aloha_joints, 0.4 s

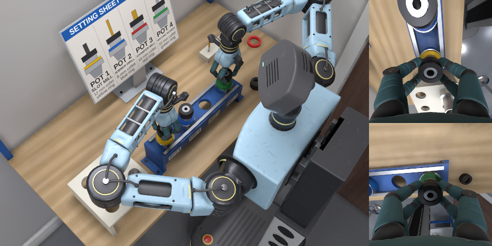R joints 115 63 -103 134 105 -89 169, 341 -192 179, 0 1 -100, -16 -99 0, 30, tips 19 -24 131, 19 23 131, -19 24 131, -19 -23 131. L joints 99 43 -87 124 -80 94 -113, 365 106 177, 0 0 -100, -97 25 0, 29, tips 19 22 130, 19 -23 131, -19 -23 131, -19 24 131. Torso joints 632. Base. Camera -91 585 1301, 32 -41 -86, -78 -62 0
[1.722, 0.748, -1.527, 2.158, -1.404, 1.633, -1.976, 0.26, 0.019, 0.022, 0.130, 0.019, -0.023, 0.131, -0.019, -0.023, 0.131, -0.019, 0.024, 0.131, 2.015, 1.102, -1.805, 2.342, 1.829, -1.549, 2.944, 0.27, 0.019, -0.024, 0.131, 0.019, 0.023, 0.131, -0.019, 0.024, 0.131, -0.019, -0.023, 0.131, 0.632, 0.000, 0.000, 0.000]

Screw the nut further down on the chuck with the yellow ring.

[1.672, 0.747, -1.478, 2.157, -1.422, 1.669, -2.883, 0.13, 0.018, 0.014, 0.128, 0.019, -0.008, 0.127, -0.019, -0.007, 0.126, -0.019, 0.008, 0.126, 2.014, 1.099, -1.806, 2.339, 1.828, -1.548, 2.941, 0.14, 0.018, -0.013, 0.128, 0.020, 0.007, 0.126, -0.018, 0.006, 0.125, -0.018, -0.006, 0.126, 0.632, 0.000, 0.000, 0.000]
